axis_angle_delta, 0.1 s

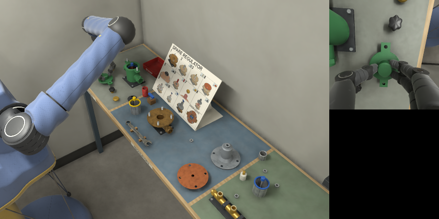R 728 187 49, 0 -1 -100, -98 19 0, 28, tips 0 -26 176, 15 23 177, -15 25 177. Base. Camera -140 -1196 1233, 51 52 -68, 70 -72 -2

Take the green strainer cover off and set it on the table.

position: 0.0 0.0 -1.3; rotation: 0.86 -0.51 -0.03 0.2; gripper: 1.3; thumb: 0.0 4.0 -2.1; index: 0.0 -3.2 -1.4; middle: 0.0 -3.3 -1.4
base: 0.0 0.0 0.0
